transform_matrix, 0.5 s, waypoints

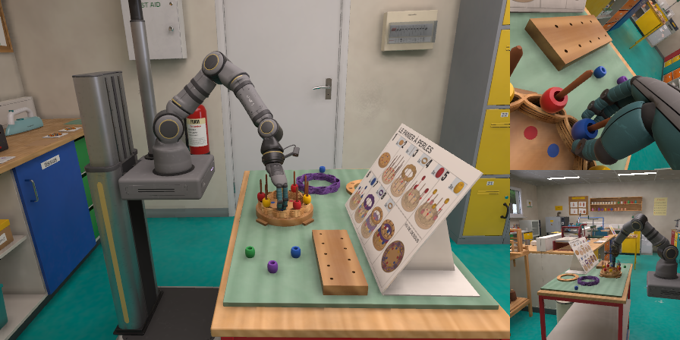R 444 -264 76, 0 0 -100, 14 -99 0, 23, tips 13 19 105, 20 54 106, 5 54 105. Base. Camera 438 -1157 495, -7 94 -33, 100 6 -3
matrix: 0.990 0.143 -0.004 0.444 0.143 -0.990 -0.003 -0.264 -0.004 0.003 -1.000 0.076; gripper: 0.023; thumb: 0.013 0.019 0.105; index: 0.020 0.054 0.106; middle: 0.005 0.054 0.105
base: 0.000 0.000 0.000

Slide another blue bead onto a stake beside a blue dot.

gripper: 0.034; thumb: 0.013 0.015 0.105; index: 0.020 0.064 0.106; middle: 0.005 0.062 0.105
